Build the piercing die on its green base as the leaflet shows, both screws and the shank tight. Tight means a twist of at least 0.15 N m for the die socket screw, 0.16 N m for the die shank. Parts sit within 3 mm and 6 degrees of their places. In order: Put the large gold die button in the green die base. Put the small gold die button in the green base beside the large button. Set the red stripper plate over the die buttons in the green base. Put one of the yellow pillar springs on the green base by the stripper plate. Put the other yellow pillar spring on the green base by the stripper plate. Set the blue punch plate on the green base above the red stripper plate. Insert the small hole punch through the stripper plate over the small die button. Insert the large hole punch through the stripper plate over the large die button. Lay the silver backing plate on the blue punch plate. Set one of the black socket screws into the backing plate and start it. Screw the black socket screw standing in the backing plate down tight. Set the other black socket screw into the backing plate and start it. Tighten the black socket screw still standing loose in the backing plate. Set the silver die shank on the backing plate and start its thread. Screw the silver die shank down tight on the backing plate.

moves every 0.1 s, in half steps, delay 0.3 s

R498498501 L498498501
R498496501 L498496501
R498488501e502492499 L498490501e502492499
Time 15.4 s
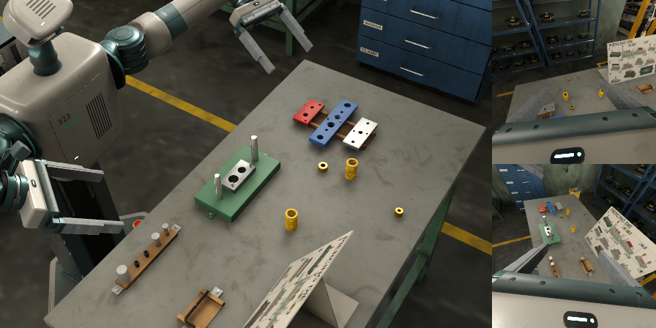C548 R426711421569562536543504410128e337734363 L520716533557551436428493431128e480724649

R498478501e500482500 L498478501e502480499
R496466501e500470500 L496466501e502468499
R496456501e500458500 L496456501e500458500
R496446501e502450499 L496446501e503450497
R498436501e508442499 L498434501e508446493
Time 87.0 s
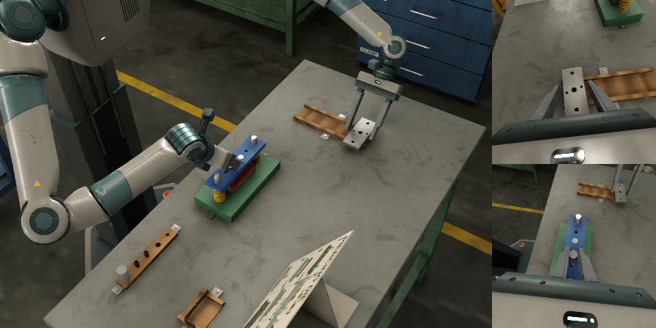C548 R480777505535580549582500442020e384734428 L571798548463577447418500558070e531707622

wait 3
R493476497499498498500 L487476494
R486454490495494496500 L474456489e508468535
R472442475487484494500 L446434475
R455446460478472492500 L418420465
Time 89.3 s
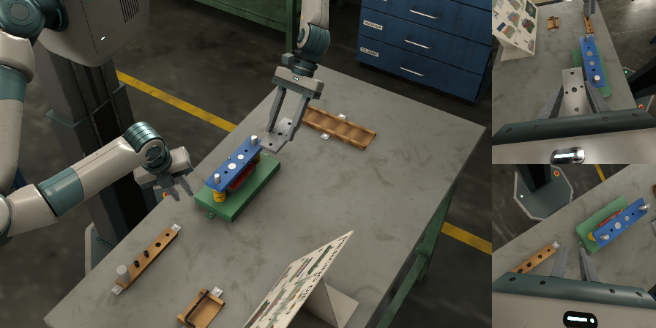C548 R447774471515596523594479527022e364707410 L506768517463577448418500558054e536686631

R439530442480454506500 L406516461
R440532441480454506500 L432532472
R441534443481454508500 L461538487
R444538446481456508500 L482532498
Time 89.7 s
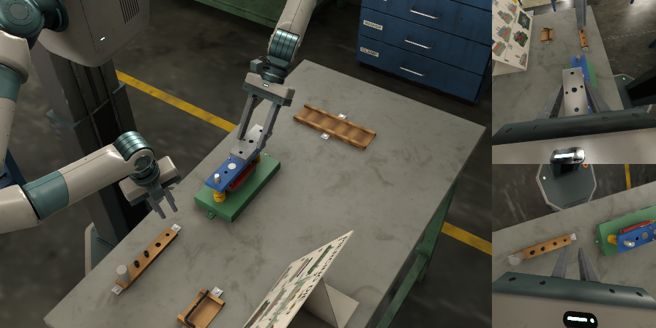C548 R437778461509599514584485553022e358702408 L486766508463577448418500558054e537689619

R450540452484460508500 L494518502
R457542459487468506500
R471538474491478504500
R483532485
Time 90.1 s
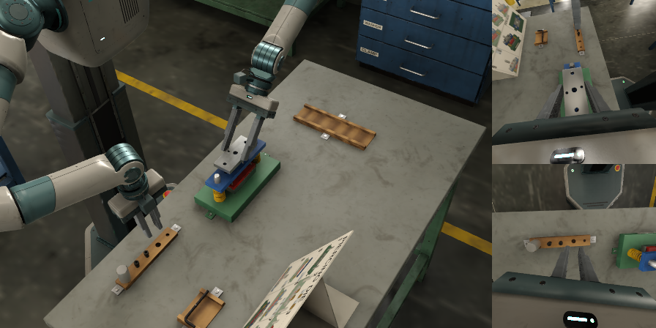C548 R428784452503600505568494574022e353700408 L480772506463577448418500558054e536695615

R492520495
hold
hold
hold
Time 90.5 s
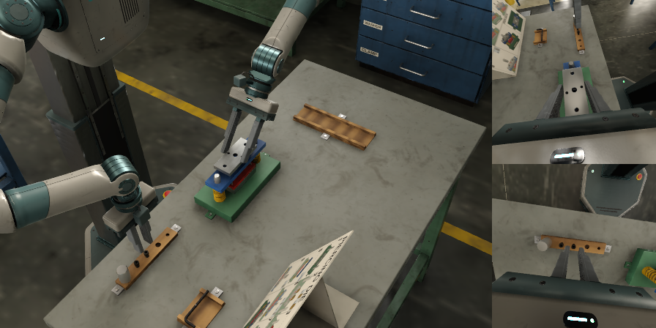C548 R423791447500600501558499581022e351700408 L480773505463577448418500558054e536695615

hold
hold
R500498504 L499496506
R502498506
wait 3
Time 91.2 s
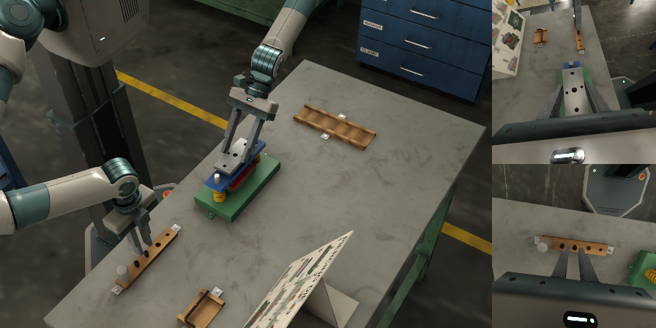C548 R423792447500600500558500581022e351701409 L480773506463577448418500558054e536695616

hold
R499516503 L499504503
R500534504 L499510503
R499540506 L499516503
R499534506 L499514503
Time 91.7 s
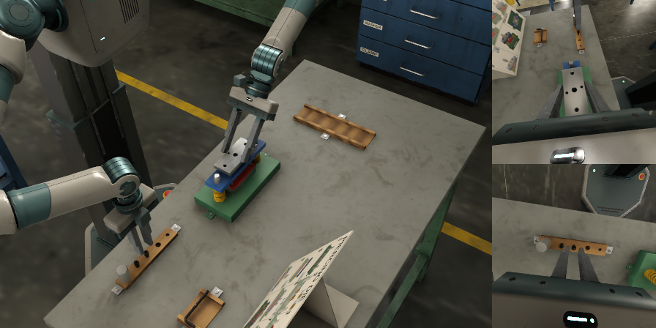C548 R424792447500600500558500581022e351701409 L480773506463577448418500558054e536695616

R500520504 L499508503
L498502504
hold
hold
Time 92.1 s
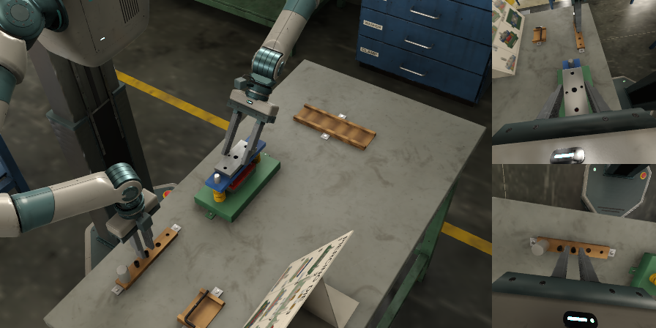C548 R424798448500600500558500581022e352704410 L480776506463577448418500558054e535697615

hold
R497498502500500500478 L498498504500500500510
hold
hold
hold
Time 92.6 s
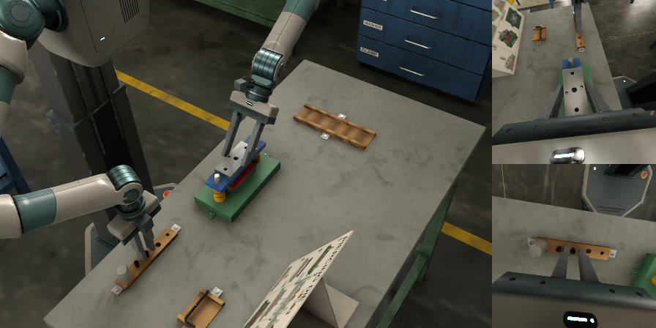C548 R424799448500600500558500581022e352704410 L480777506463577448418500558054e535697616

hold
hold
hold
hold
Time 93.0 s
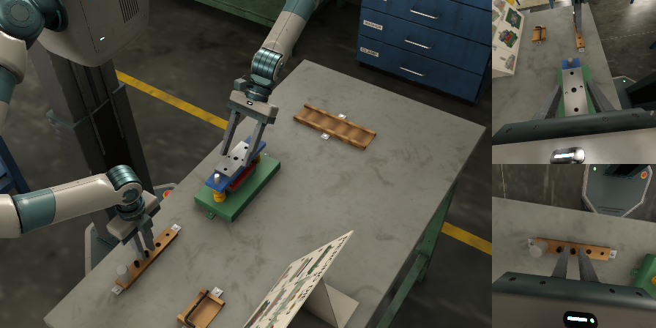C548 R424799448500600500558500581022e352704410 L480777506463577448418500558064e535697616

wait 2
R502476503 L505480511e506480506
R504452507500498500500 L514462522500500500504e509464521
R515418516500492500500 L532446546e510446553
R528398532500486500500 L547442572500500500508e506436579
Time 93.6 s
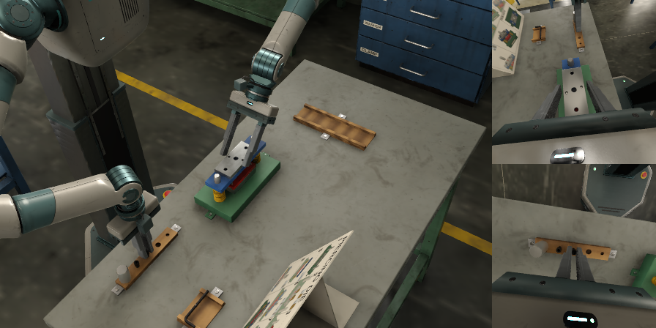C548 R424799448500600500558500581011e352704410 L480777506463577448418500558064e535697616

R544394553498476501500 L560442590
R559400569498468501500 L566444598500500500503
R572414582498460501500 L568446601
R581426588501456502500 L570448600500500500504
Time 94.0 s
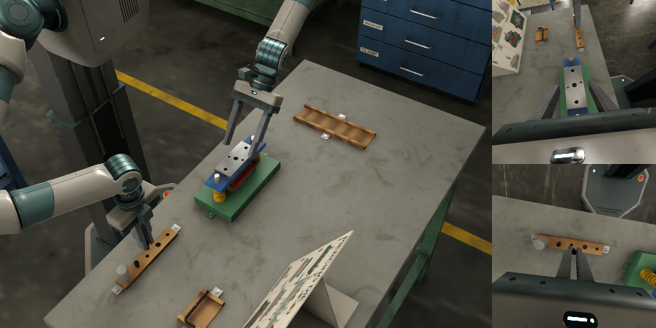C548 R427786450501600500554499584011e356701408 L485769513463577448418500558072e536687627

R585440595501454502500 L568448601
R587450598500452500500e659512525 L568450601
R589458600500452500500 L568452601
R589464600500450500500 L568452601
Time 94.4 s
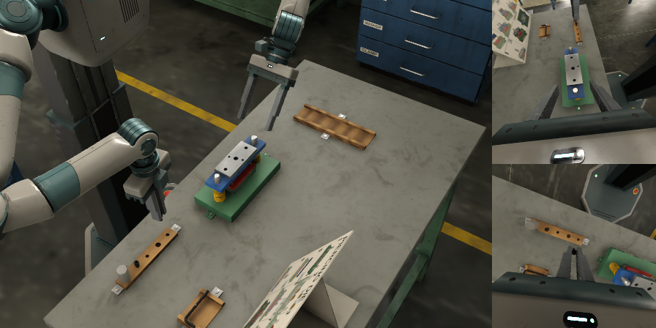C548 R438772463500600500534500594011e377703408 L497760529464577447418500557079e533679647

R590470602500450500500 L567456600e454470587
R590476602500450500500 L565460596e455474577
R591480601501450497500 L557466585e461478561
R591484601502450499500 L546474571
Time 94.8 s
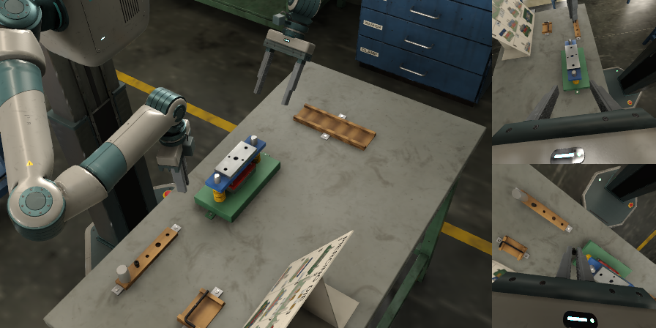C548 R453766479499600500508500600011e403705415 L509753546464577447418501557079e525674664

R590488599501452497500 L533482550
R589494600501452497500 L522490534
R586500597501452497500 L509494518
R583508592502454499500
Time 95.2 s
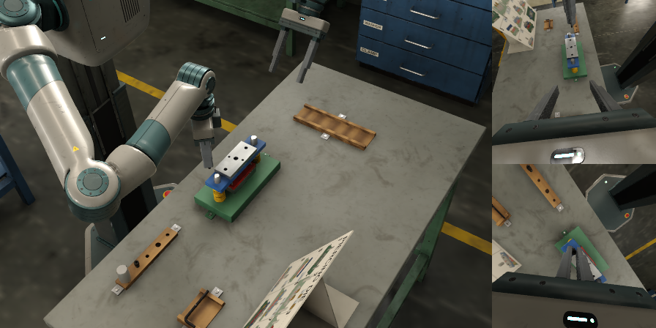C548 R469763496499600500479500598011e426704427 L518748559463577447418500558079e518671674

R569520577502462499500 L498496501500500500500
R551530557501472497500
R527536535501484497500
R511532517501492497500
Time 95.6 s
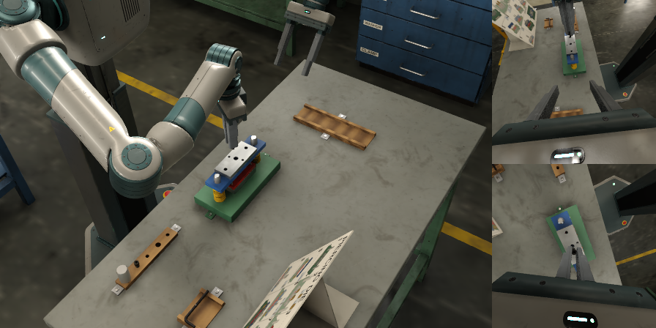C548 R483763511499600500454499589011e442703440 L521747563463577447418500558079e517671675

R502520503
hold
R497502499
hold
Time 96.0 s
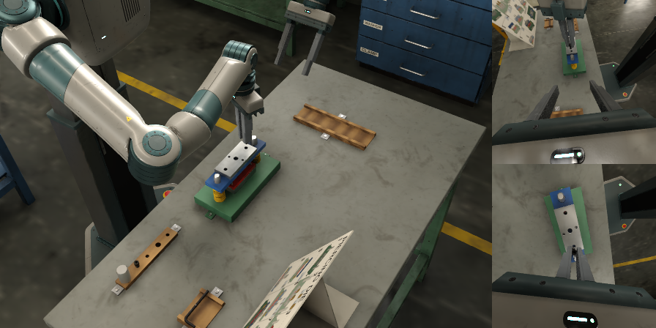C548 R489769517500600500446500584011e445705444 L521747563463577447418500558079e517671675

hold
hold
hold
hold
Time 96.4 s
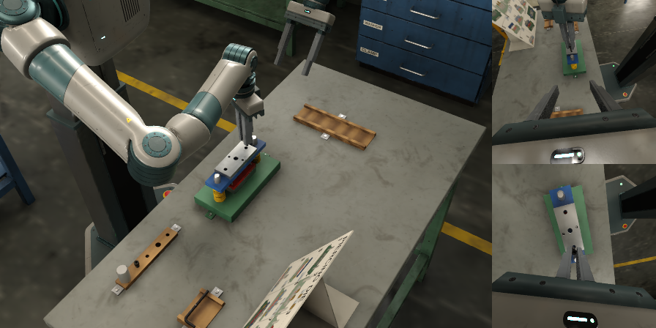C548 R489770517500600500446500584011e444705444 L521747563463577447418500558079e517671675

R495498496 L495498496
hold
hold
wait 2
R494506499
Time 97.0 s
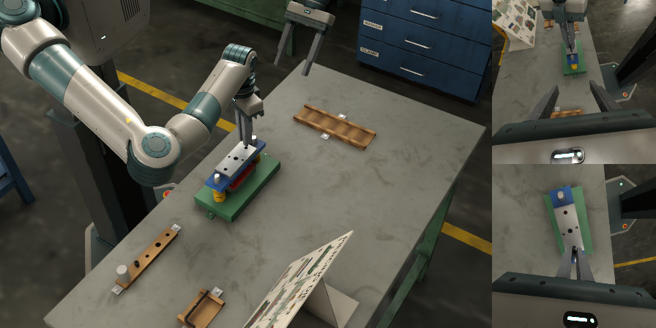C548 R488770517500600500446500584011e444705444 L521747562463577447418500558079e518671675

R491512501
R491520501
R493522500
R494522499e496516505
R496518498e496516505
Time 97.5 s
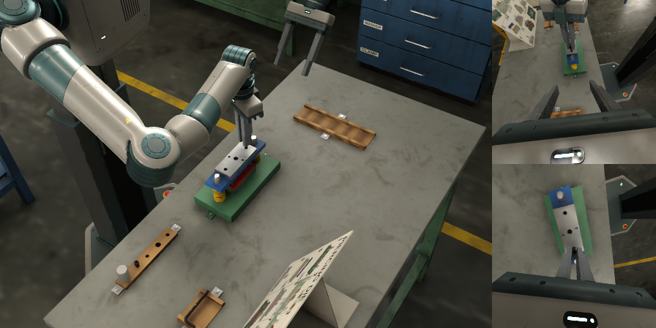C548 R488771517500600500446500584011e444706444 L520747562463577447418500558079e518671675

R497512499e499512506
Re500506504
hold
hold
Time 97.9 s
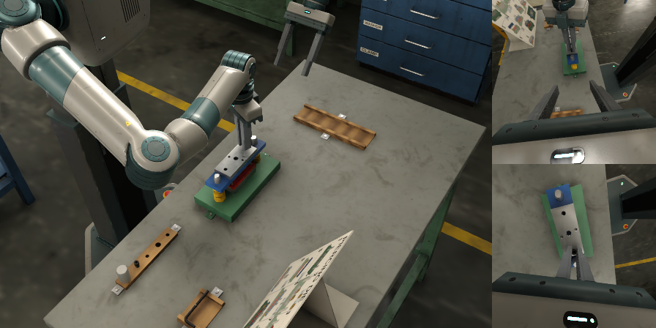C548 R488775517500600500446500584012e443708444 L521747562463577447418500558079e518671675

R494500502500544500500
R495502503501588502500
R495500503501624502500e484550520
R496500505501638502500
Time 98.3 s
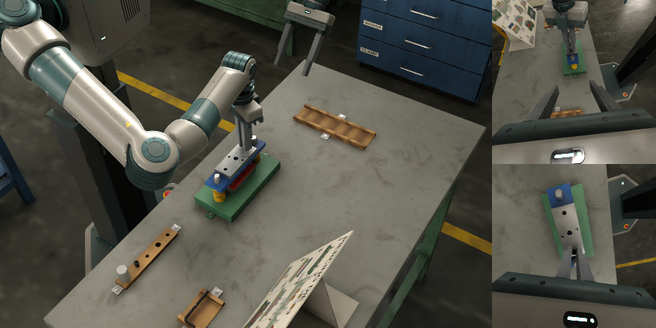C548 R488775517500600500449500586011e443709444 L521747562463577447418500558079e518671675

R498500504500642500500
R498500504500644500500e479562530
R499500503500644500500
R499500503502644499500
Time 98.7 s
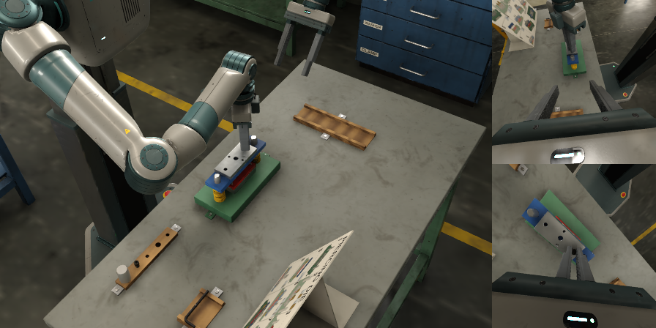C548 R488775517500600500519500598011e440716447 L520747562463577447418500558079e518671675

R501500502502644499500e476562540
R501500502502644499500
R501500502502646499500
R502500499501646497500e474562552
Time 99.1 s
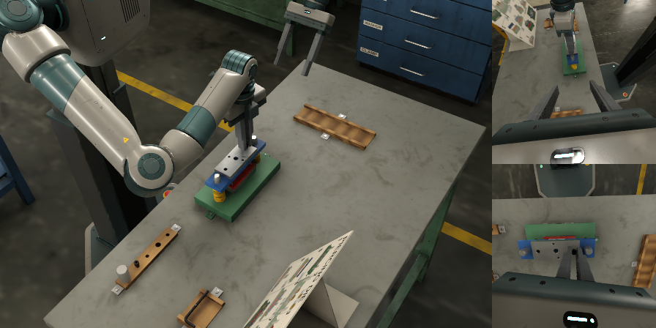C548 R488775517500600500584500555011e436726453 L520747562463577447418500558079e518671675

R502500499501644497500
R501500497501644497500e482540538
R501500497500644500500e491520520
R500500496500644500500e499504506
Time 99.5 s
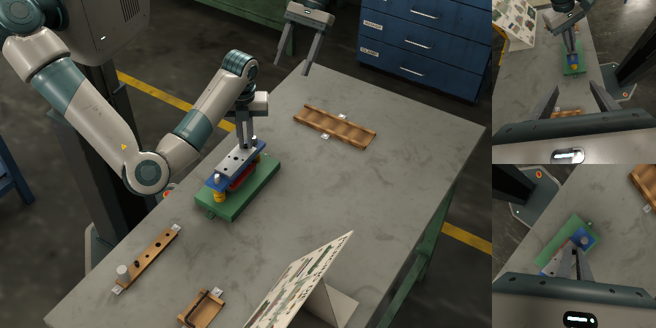C548 R488775517500600500597500477011e432736460 L520747562463577447418500558079e518671675

R500500496500644500500e500500500
R497500495499644498500e501500497
R497500495499644498500e501498497
R497500495499644498500e501498497
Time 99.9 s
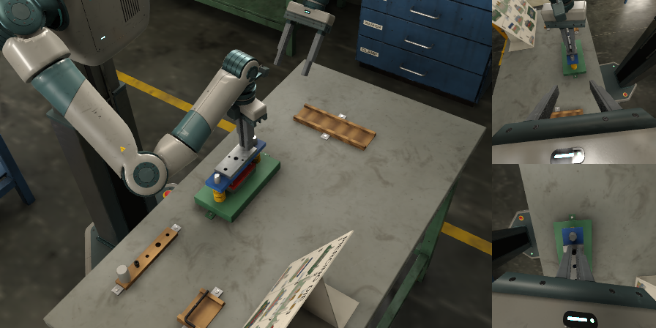C548 R489775517500600500551500414011e431739463 L520747562463577447418500558079e518671675

R495500496500642500500e501498497
R495500496500642500500e501498497
R493500497500642500500e501498497
R493500497500644500500e501498497
